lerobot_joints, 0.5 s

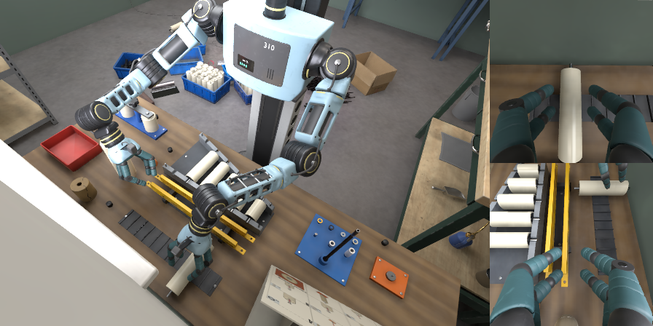R joints 50 26 -38 73 77 -88 27, 562 -109 890, -1 57 -82, 100 1 0, 26, tips 19 -21 131, 19 21 131, -19 21 131, -19 -21 131. L joints 45 10 -32 66 16 -72 115, 681 157 839, 53 0 -85, 0 -100 0, 49, tips 19 32 131, 19 -33 131, -19 -33 131, -19 33 131. Torso joints 678. Base. Camera 767 350 1555, -53 -29 -80, -56 83 7
{"right_j1.pos": 50.0, "right_j2.pos": 26.1, "right_j3.pos": -38.4, "right_j4.pos": 72.8, "right_j5.pos": 77.4, "right_j6.pos": -88.0, "right_j7.pos": 27.0, "right_grip.pos": 24, "right_thumb_x.pos": 18.6, "right_thumb_y.pos": -21.2, "right_thumb_z.pos": 131.1, "right_index_x.pos": 18.6, "right_index_y.pos": 21.5, "right_index_z.pos": 131.3, "right_middle_x.pos": -18.6, "right_middle_y.pos": 21.1, "right_middle_z.pos": 130.8, "right_ring_x.pos": -18.6, "right_ring_y.pos": -21.0, "right_ring_z.pos": 130.8, "left_j1.pos": 44.7, "left_j2.pos": 10.0, "left_j3.pos": -31.6, "left_j4.pos": 66.0, "left_j5.pos": 15.8, "left_j6.pos": -72.3, "left_j7.pos": 115.1, "left_grip.pos": 44, "left_thumb_x.pos": 18.6, "left_thumb_y.pos": 32.2, "left_thumb_z.pos": 131.3, "left_index_x.pos": 18.6, "left_index_y.pos": -32.7, "left_index_z.pos": 131.2, "left_middle_x.pos": -18.6, "left_middle_y.pos": -32.5, "left_middle_z.pos": 131.4, "left_ring_x.pos": -18.6, "left_ring_y.pos": 32.8, "left_ring_z.pos": 131.4, "t1.pos": 677.9, "forward.pos": 0.0, "left.pos": 0.0, "turn_left.pos": 0.0}

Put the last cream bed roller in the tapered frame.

{"right_j1.pos": 50.0, "right_j2.pos": 26.1, "right_j3.pos": -38.4, "right_j4.pos": 72.8, "right_j5.pos": 77.4, "right_j6.pos": -88.0, "right_j7.pos": 27.0, "right_grip.pos": 24, "right_thumb_x.pos": 18.6, "right_thumb_y.pos": -21.8, "right_thumb_z.pos": 131.0, "right_index_x.pos": 18.6, "right_index_y.pos": 21.0, "right_index_z.pos": 130.6, "right_middle_x.pos": -18.6, "right_middle_y.pos": 20.9, "right_middle_z.pos": 130.8, "right_ring_x.pos": -18.6, "right_ring_y.pos": -21.9, "right_ring_z.pos": 131.1, "left_j1.pos": 43.4, "left_j2.pos": 8.8, "left_j3.pos": -32.2, "left_j4.pos": 60.9, "left_j5.pos": 14.4, "left_j6.pos": -66.7, "left_j7.pos": 114.7, "left_grip.pos": 44, "left_thumb_x.pos": 18.6, "left_thumb_y.pos": 32.9, "left_thumb_z.pos": 130.5, "left_index_x.pos": 18.6, "left_index_y.pos": -33.0, "left_index_z.pos": 131.2, "left_middle_x.pos": -18.6, "left_middle_y.pos": -32.6, "left_middle_z.pos": 131.6, "left_ring_x.pos": -18.6, "left_ring_y.pos": 32.2, "left_ring_z.pos": 132.2, "t1.pos": 677.9, "forward.pos": -0.1, "left.pos": 0.2, "turn_left.pos": 0.0}
